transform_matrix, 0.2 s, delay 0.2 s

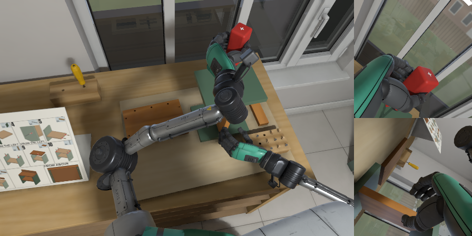R 464 23 144, 93 31 -20, -32 95 -1, 45, tips 15 17 125, 21 77 126, 4 76 125, -12 77 122, -28 79 109. L 579 67 430, 81 -54 -23, -57 -82 -4, 35, tips 20 -21 125, 22 -71 126, 5 -71 125, -12 -70 122, -26 -66 109. Base. Camera 77 178 880, 50 4 -87, 10 -100 1
right matrix: -0.185 -0.316 0.931 0.464 -0.067 0.949 0.308 0.023 -0.980 -0.005 -0.197 0.144; gripper: 0.045; thumb: 0.015 0.017 0.125; index: 0.021 0.077 0.126; middle: 0.004 0.076 0.125; ring: -0.012 0.077 0.122; little: -0.028 0.079 0.109
left matrix: 0.173 -0.567 0.805 0.579 -0.163 -0.823 -0.544 0.067 0.971 -0.037 -0.235 0.430; gripper: 0.035; thumb: 0.020 -0.021 0.125; index: 0.022 -0.071 0.126; middle: 0.005 -0.071 0.125; ring: -0.012 -0.070 0.122; little: -0.026 -0.066 0.109
base: 0.000 0.000 0.000

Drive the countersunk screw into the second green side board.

right matrix: -0.190 -0.315 0.930 0.466 -0.066 0.949 0.308 0.023 -0.980 -0.003 -0.201 0.143; little: -0.028 0.078 0.109
left matrix: 0.198 -0.581 0.789 0.583 -0.156 -0.814 -0.560 0.062 0.968 -0.012 -0.252 0.416; gripper: 0.020; thumb: 0.021 -0.068 0.103; index: 0.020 -0.044 0.117; middle: 0.005 -0.056 0.120; ring: -0.012 -0.065 0.120; little: -0.027 -0.064 0.109
